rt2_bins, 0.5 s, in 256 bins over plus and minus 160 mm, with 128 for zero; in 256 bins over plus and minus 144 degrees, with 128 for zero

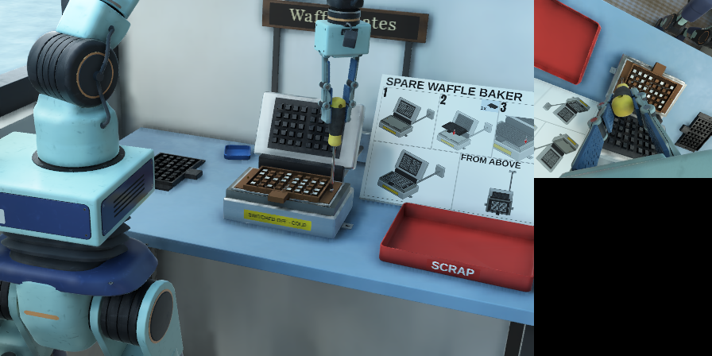R 441 -362 255, 0 0 -100, -56 83 0, 31. Base. Camera -1012 -571 713, 90 22 -39, 25 -97 4

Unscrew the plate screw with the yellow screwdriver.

0 125 127 128 128 127 184 216 128 128 128
